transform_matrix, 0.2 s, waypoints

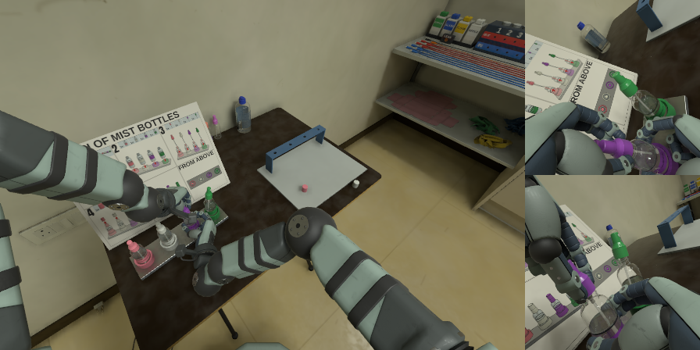R 493 217 54, 55 80 -25, 82 -57 0, 26, tips 13 19 104, 20 58 105, 5 59 105, -8 34 53. L 491 219 109, 1 1 -100, -100 2 -1, 15, tips 13 -26 104, 20 -54 105, 5 -53 105, -8 -34 54. Base. Head 0 48. Camera 133 2 660, 67 0 -75, 0 -100 0
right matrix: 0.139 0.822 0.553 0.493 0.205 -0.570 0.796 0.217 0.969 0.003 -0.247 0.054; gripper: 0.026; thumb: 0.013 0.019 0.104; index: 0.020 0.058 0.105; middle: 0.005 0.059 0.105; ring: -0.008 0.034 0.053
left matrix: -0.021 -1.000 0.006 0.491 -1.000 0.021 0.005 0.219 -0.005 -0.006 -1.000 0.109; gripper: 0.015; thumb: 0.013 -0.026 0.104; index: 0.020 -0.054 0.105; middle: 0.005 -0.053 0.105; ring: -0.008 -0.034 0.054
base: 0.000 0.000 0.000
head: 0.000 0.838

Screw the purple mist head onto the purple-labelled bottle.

right matrix: 0.138 0.821 0.553 0.493 0.205 -0.570 0.795 0.216 0.969 0.004 -0.248 0.054; gripper: 0.011; thumb: 0.015 0.046 0.095; index: 0.019 0.045 0.101; middle: 0.004 0.047 0.100; ring: -0.008 0.034 0.051
left matrix: -0.021 -1.000 0.005 0.490 -1.000 0.021 0.007 0.219 -0.007 -0.005 -1.000 0.109; gripper: 0.000; thumb: 0.015 -0.042 0.098; index: 0.018 -0.045 0.102; middle: 0.005 -0.046 0.102; ring: -0.008 -0.034 0.053
